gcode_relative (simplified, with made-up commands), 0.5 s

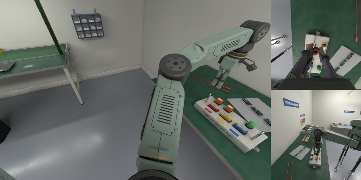R 822 -196 187, 0 0 -100, 82 -58 0, 17. Base. Head 23 41. Camera 233 33 535, 69 29 -66, 39 -92 0

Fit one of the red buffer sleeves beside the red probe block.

G91 G1 X-4.8 Y2.6 Z-40.4 A0.2 B-0.2 C-7.2 S0.2
